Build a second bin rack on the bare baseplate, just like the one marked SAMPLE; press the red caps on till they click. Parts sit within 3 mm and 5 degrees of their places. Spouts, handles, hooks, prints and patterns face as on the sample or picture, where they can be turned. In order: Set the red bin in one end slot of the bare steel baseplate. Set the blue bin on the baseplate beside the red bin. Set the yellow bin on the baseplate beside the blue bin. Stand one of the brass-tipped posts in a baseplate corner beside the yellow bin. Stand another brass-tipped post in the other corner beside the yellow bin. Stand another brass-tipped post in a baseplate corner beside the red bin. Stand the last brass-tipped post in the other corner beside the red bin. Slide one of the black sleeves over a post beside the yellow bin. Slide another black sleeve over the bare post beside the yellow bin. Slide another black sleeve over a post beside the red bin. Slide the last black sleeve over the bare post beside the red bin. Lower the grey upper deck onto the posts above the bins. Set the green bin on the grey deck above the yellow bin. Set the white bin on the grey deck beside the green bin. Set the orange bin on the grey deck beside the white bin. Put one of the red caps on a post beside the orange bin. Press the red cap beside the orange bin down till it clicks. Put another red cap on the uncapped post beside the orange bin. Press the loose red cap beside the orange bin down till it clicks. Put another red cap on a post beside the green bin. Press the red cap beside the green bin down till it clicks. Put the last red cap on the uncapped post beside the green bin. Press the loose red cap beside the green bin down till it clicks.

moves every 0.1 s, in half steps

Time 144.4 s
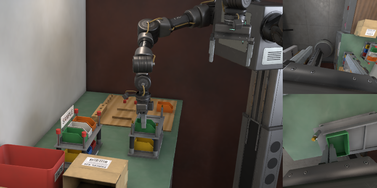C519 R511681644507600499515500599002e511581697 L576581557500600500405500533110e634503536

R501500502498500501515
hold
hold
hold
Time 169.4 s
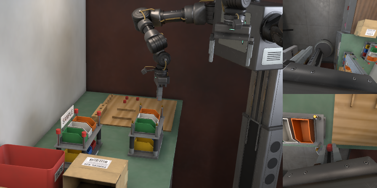C519 R531667703499600500486500599018e505574755 L576581557500600500405500533110e634503536

R527470420500482500500e481472392
R520478445500488500500e488464416
R511488473e494470453
R504496492
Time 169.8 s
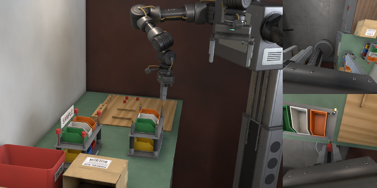C519 R534664693499600500478500598018e502569737 L576581556500600500405500533110e634503536

R498500501499500498500
hold
hold
hold
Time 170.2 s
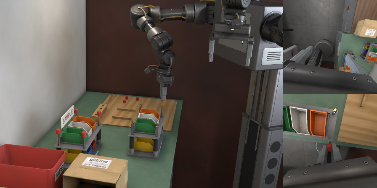C519 R534664693500600499478500598018e502568738 L576581557500600500405500533110e635503536

R502512499
R500524500
R500530500
R498526501
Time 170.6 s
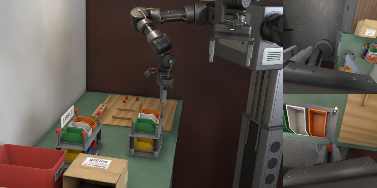C519 R534668693500600500478500598018e502572738 L576581557500600500405500533110e635503536

R501520502
R500514500
R500510500
R500508500
